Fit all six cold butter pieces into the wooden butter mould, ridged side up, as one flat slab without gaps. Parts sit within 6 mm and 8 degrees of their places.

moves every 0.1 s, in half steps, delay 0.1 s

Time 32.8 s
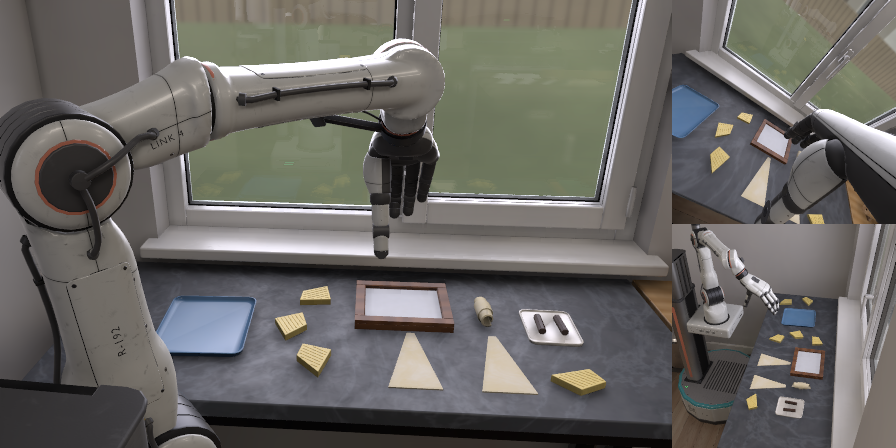C523 R520593469500600500512500599136t521485675i530648677m506649678r482650673l460647646e440537373

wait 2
Ri501500500m501500500r500485502l500497502
Ri503500500m502500500r501441491l502469509
Rm503500500r502416458l509424494
Ri503501500r503429424l511413454
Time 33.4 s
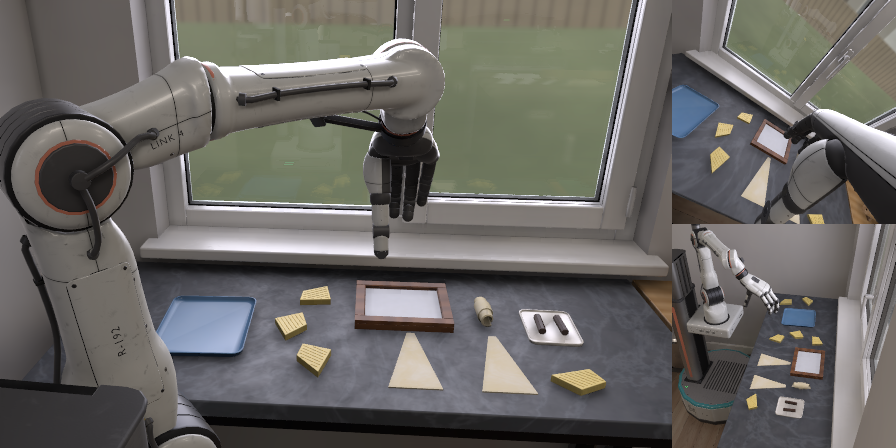C523 R520593469500600500513500599136t521485675i532648677m507649678r483609671l461627654e440537373

Rr501467433l506445432
Rr501494465l502484452
Rl499503479
Rr501500498l501502495
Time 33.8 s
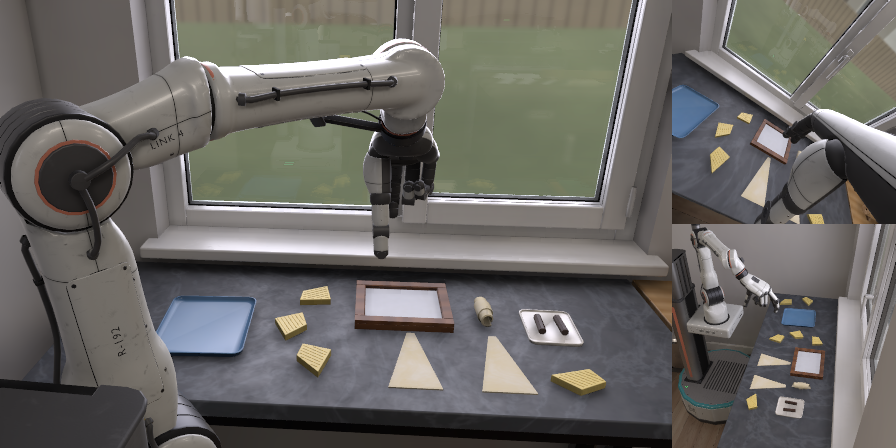C523 R520593469500600500513500599136t521484675i534648677m509649678r485557596l469554591e440537373

Rl501501496 B499495500
Ri500501500l501500498 B498484500
Rl500500498 B496474500
B496473500
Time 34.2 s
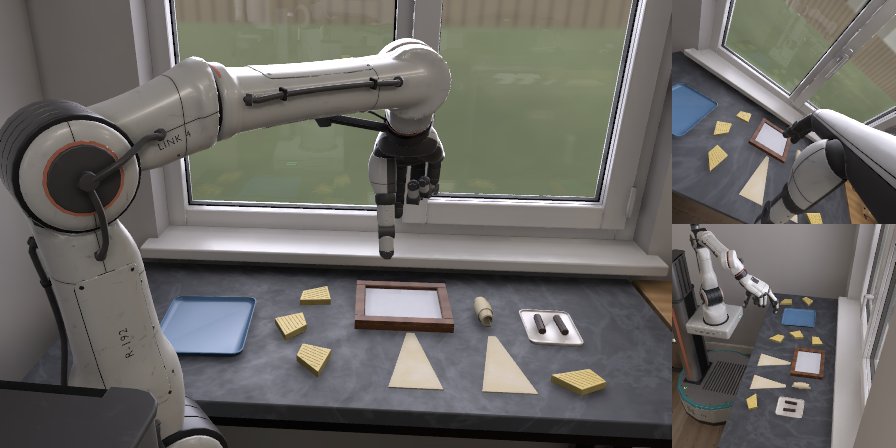C523 R526593467500600500513500599136t521484675i534648677m509649678r486557594l470556586e446537372

R502500498 B497483500
hold
Rl501500500
hold
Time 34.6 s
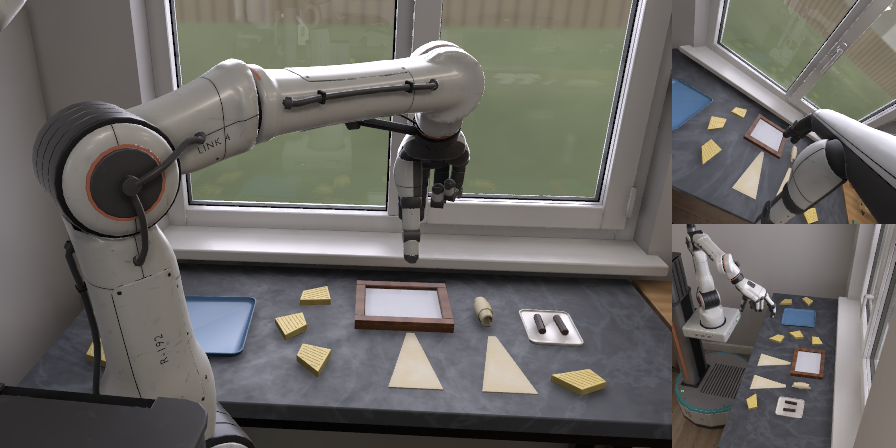C523 R530593466499600500512500599136t521484675i534649677m509649678r486557594l469556585e451537371

hold
hold
R500502500
R500512500e500514500
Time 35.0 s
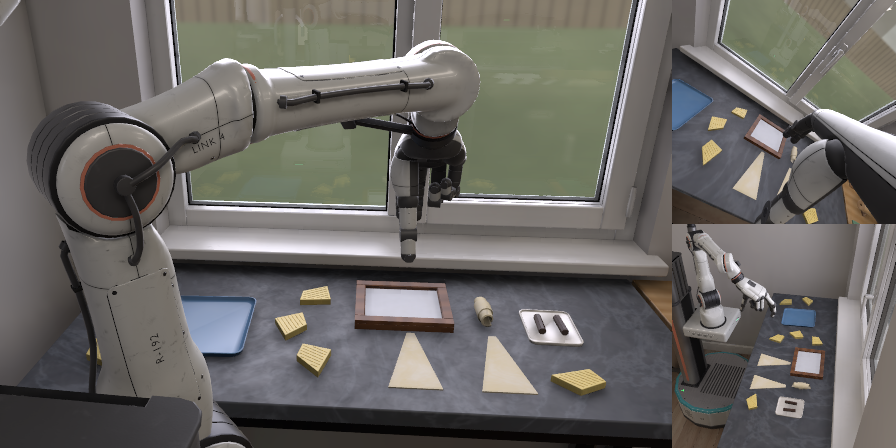C523 R530593466500600500512500599136t521484675i534649677m509649678r486557594l470556585e450537371

R500528500e500530500
R500534500e500538500
R500528500e500532500
R500514498e500516500
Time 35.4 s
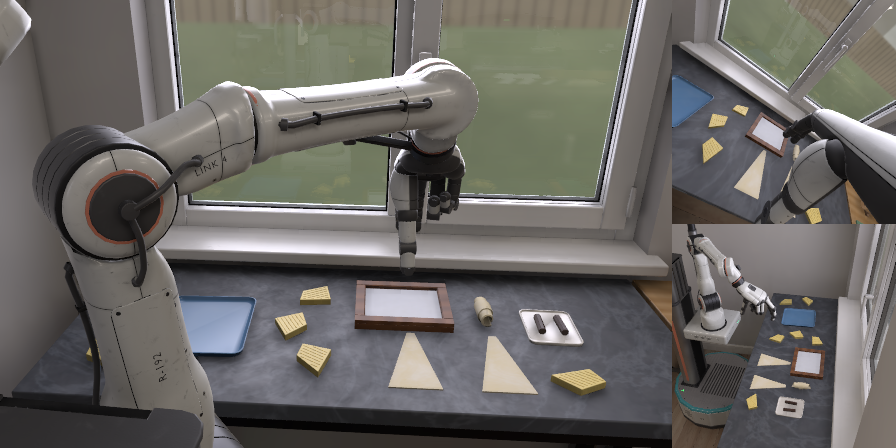C523 R530599466500600500513500599136t521484675i534649677m509649678r486557594l470556585e450543371

hold
hold
R498500500
hold
R498500500t500502500i500495501m500498500
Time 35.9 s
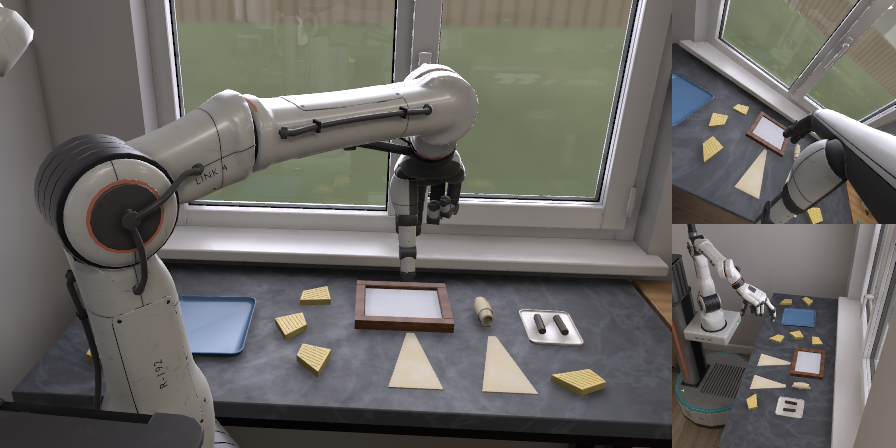C523 R530600466500600500512500599136t521484675i534649677m509649678r486557594l470556585e450545371

R487506505500494500500t500507501i500490501m500493500
R469512513500488500500t500512501i500486501m500488500
R443522522500478500500t500515501i500488500m500488500
R423528530500470500500t500513500i500489500m500488500
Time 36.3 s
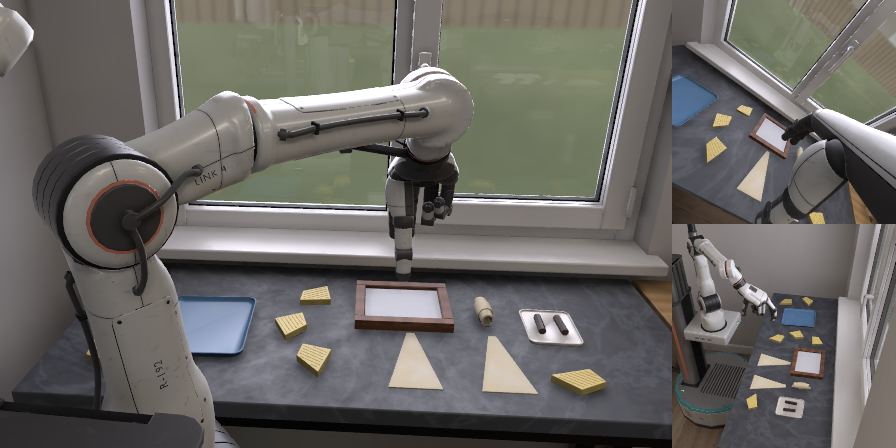C523 R527602467500600500508500600127t521491676i534638678m509642678r486557594l470556585e450545370

R404536536500464500500t500513500i500489500m500488500
R391540539500460500500t500513500i500489500m500488500
R384544538502458502500t500514500i500489500m500488500
R384542536502458502500t500512500i500489500m500488500
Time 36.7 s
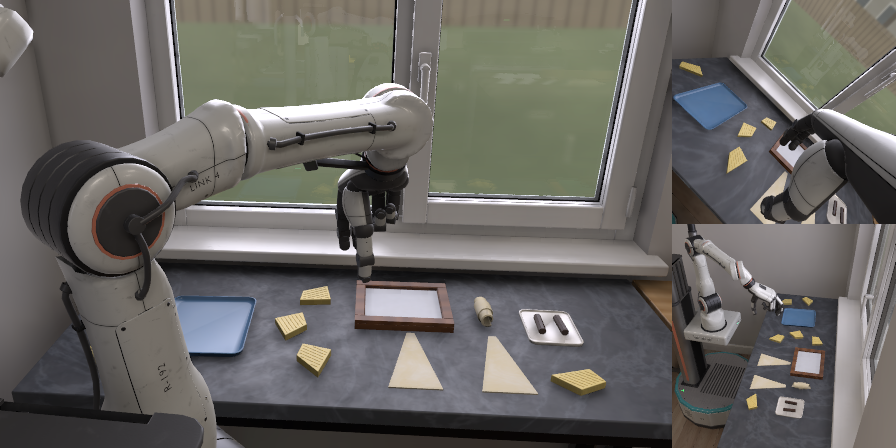C523 R507609475501600499481501598095t521509677i534623678m509626678r486557594l470556585e450545367

R382542534502458504500t500509500i500490500m500488500
R384542532502458504500t500502500i500495500m500495500
R380542530502458504500t500502500i500497500m500495500
R381540528502458502500t500501500m500499500r500501499
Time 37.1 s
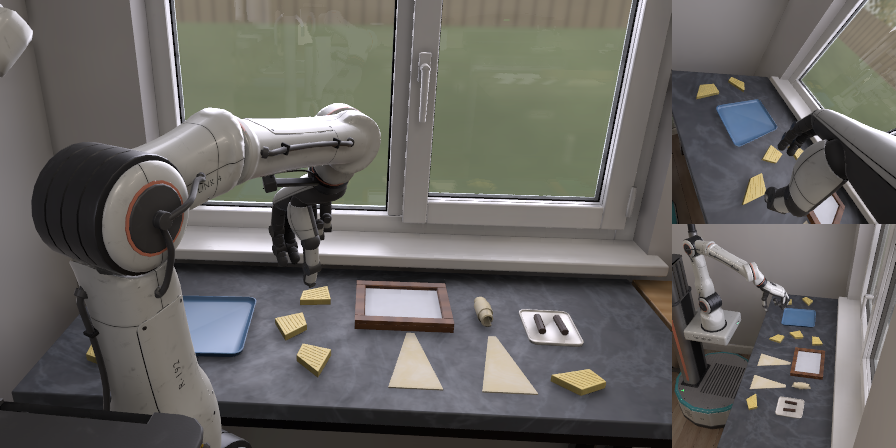C523 R481619483501600499451501587070t521521677i534611678m509613678r486557594l470556585e454545367

R381540524502460504500t500508499i500495499m500495499r500501497l500500497
R379542522502460504500t500501500i500500499m500499500r500500499l500500499
R379542520502460504500i500501500r500500501
R380542518502458504500l500500501
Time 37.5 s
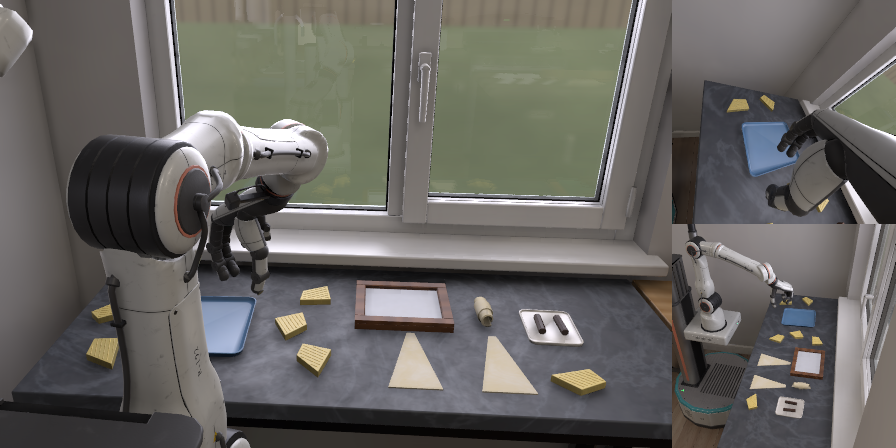C523 R455628488502600499427502568062t521525676i534608677m509609677r486557592l470556583e458544373

R380540514502460504500t500499500r500500501
R378540512502460504500
R380540510502460504500
R379542508502460504500
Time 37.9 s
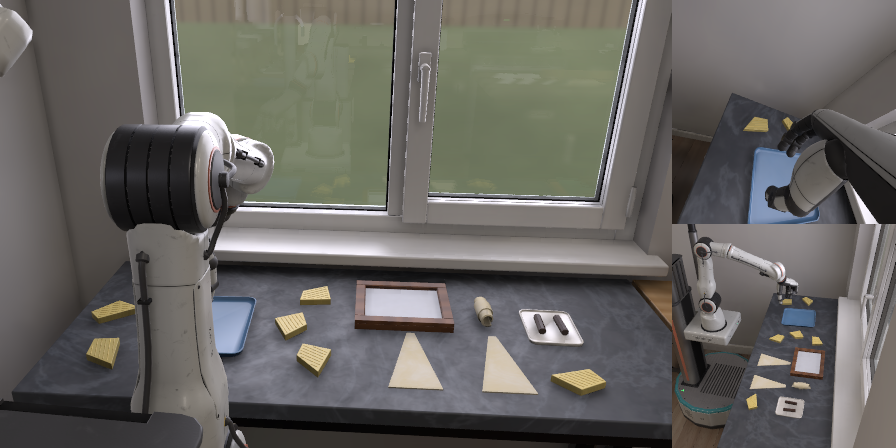C523 R429637492502600499409502542067t521523676i534610678m509610678r486557594l469556584e460544385

R381540504502460504500
R379540500500460504500
R388542499500462504500
R404544496502468504500
